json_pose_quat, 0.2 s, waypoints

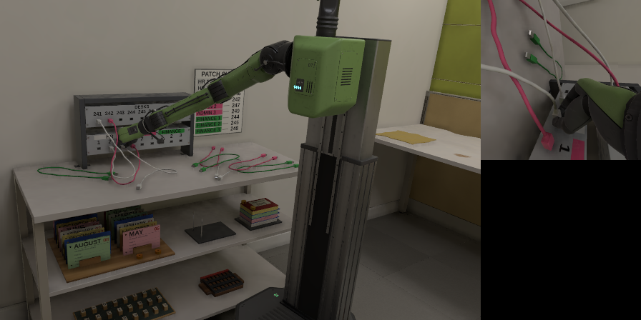R 329 -792 844, -10 -76 -64, 99 -13 1, 3, tips 18 34 124, 16 60 126, 7 45 63, -10 43 56. Base. Camera 1158 799 1352, -67 -68 -30, -73 68 7
{"arm": {"position": [0.329, -0.792, 0.844], "rotation": [0.283, 0.682, 0.595, -0.317], "gripper": 0.003, "thumb": [0.018, 0.034, 0.124], "index": [0.016, 0.060, 0.126], "middle": [0.007, 0.045, 0.063], "ring": [-0.010, 0.043, 0.056]}, "base": [0.000, 0.000, 0.000]}

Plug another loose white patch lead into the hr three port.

{"arm": {"position": [0.329, -0.791, 0.844], "rotation": [0.283, 0.683, 0.593, -0.319], "gripper": 0.006, "thumb": [0.018, 0.032, 0.124], "index": [0.015, 0.061, 0.126]}, "base": [0.000, 0.000, -0.001]}
